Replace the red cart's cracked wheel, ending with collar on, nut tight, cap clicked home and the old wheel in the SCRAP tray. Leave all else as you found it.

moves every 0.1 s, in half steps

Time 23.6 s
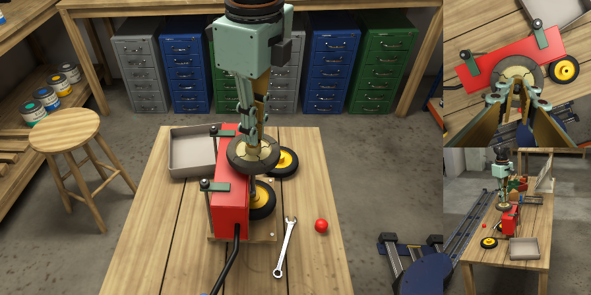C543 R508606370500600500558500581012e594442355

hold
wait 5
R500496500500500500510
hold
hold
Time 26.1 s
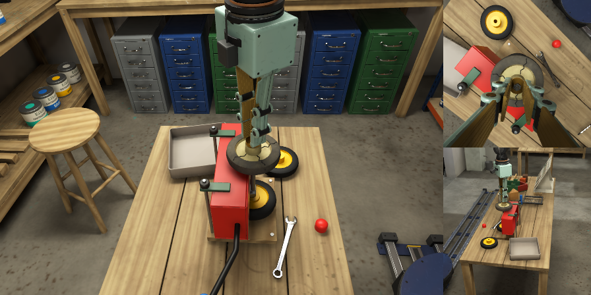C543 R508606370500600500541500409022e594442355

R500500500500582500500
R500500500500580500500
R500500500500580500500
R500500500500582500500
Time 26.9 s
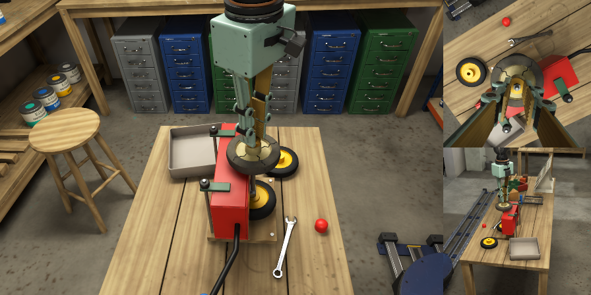C543 R508606370500600500432500426022e594442355

R500500500500582500500
R500500500500582500500
R500500500500582500500
R500500500500580500500
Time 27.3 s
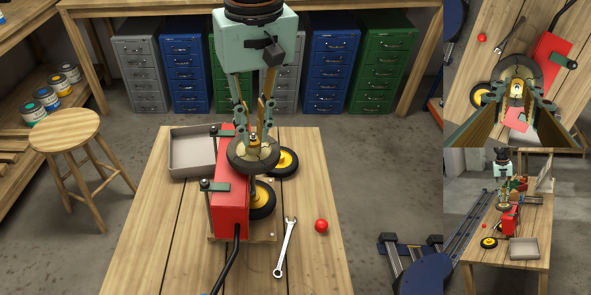C543 R508606370500600500402500480022e594442355

R500500500500580500500
R500500500501582501500
R500500500501582501500
R500500500500582500500
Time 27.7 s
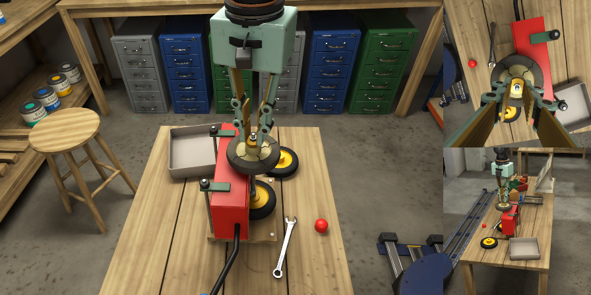C543 R508606370500600501412500548022e594442354

R500500500499582501500
R500500500500582500500
R500500500500580500500
R500502500500556500500
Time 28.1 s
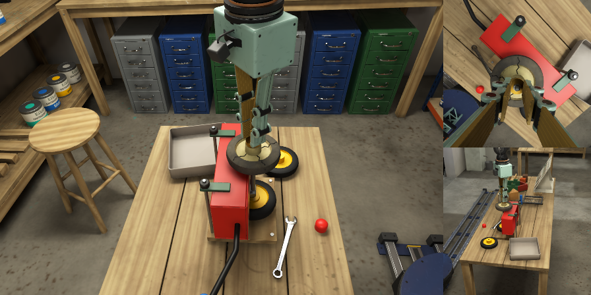C543 R508606370500600500454500589022e594442355

R501500501500524500500
R500498500
R499500499500500500478
hold
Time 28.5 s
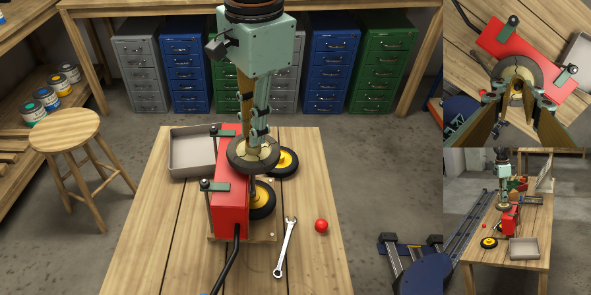C543 R508606370500600500459500591022e594442355

R500500500
hold
R500500500500498500500
R500500500500474500500
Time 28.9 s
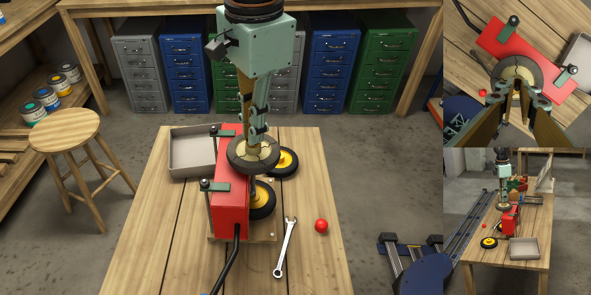C543 R508606370500600500459500591012e594442355

R500500500500442500500
R500500500500422500500
R500500500500418500500
R500500500500418500500
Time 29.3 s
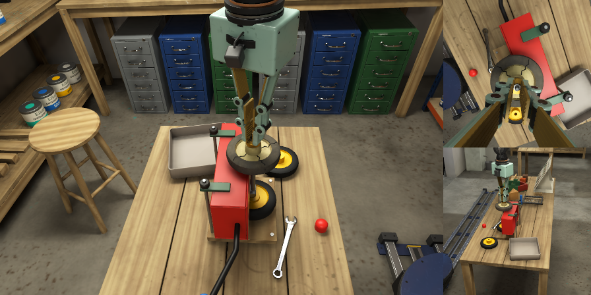C543 R508606370500600500414500552012e594442354

R500500500500420500500
R500500500500418500500
R500500500500418500500
R500500500500418500500
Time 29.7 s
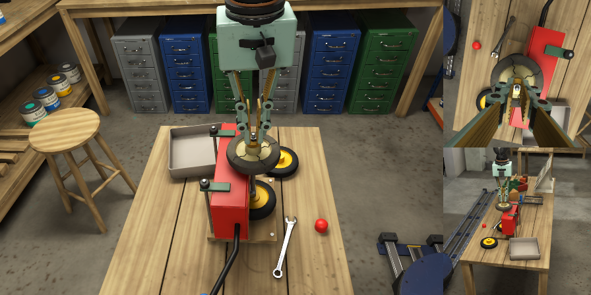C543 R508606370500600500400500492012e594442355

R500500500500418500500
R500500500500418500500
R500500500500418500500
R500500500501420499500
